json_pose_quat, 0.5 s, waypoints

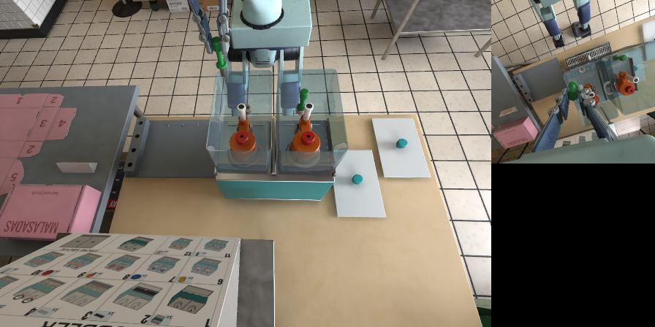R 399 -86 444, 0 1 -100, 9 100 1, 20. Base. Camera 828 21 780, -41 -9 -91, -5 100 -7
{"arm": {"position": [0.399, -0.086, 0.444], "rotation": [0.001, 0.043, 0.999, 0.004], "gripper": 0.020}, "base": [0.000, 0.000, 0.000]}

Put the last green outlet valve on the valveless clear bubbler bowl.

{"arm": {"position": [0.395, -0.038, 0.347], "rotation": [-0.001, 0.001, 1.000, 0.007], "gripper": 0.000}}
